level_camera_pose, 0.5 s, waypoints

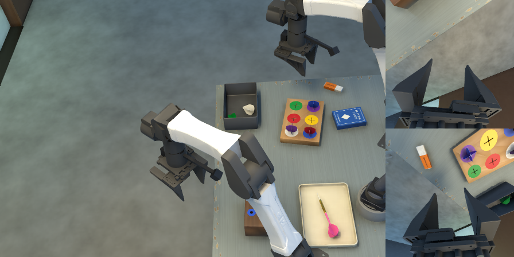R 214 1199 1266, -2 100 0, -55 -1 -83, 62. L -161 1195 826, -3 100 -5, -70 -6 -71, 75. Camera 1323, -10 75 65, 99 13 0
R553800566498600500445499417062 L460799457497600495430494429075

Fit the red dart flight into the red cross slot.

R552801551493600499478498403050
